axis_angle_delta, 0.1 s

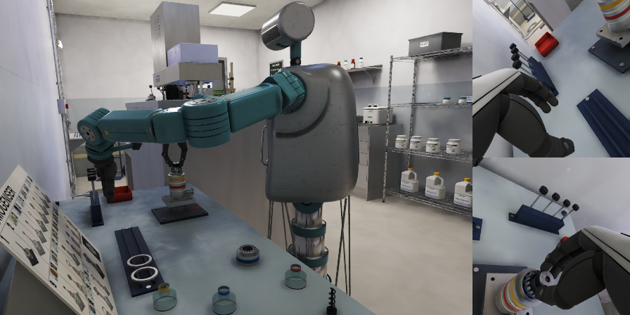R 444 158 188, 0 0 -100, 99 13 0, 19, tips 13 29 124, 23 63 125, 6 63 125. L 498 434 152, 0 0 -100, -71 71 0, 52, tips 15 -13 125, 24 -80 126, 7 -80 126. Base. Camera -109 1109 393, 32 -93 -18, -95 -32 -3

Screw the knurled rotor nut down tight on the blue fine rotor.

right position: 0.0 -0.2 0.0; rotation: -0.01 0.00 1.00 29.7; gripper: 2.2; thumb: 0.1 -0.1 0.0; index: 0.0 0.2 0.0; middle: 0.0 0.3 0.0
left position: 0.0 -0.1 0.1; rotation: 1.00 0.00 -0.02 0.1; gripper: 5.2; thumb: 0.0 0.0 0.0; index: 0.0 0.0 0.0; middle: 0.0 0.0 0.0
base: 0.0 0.0 0.0
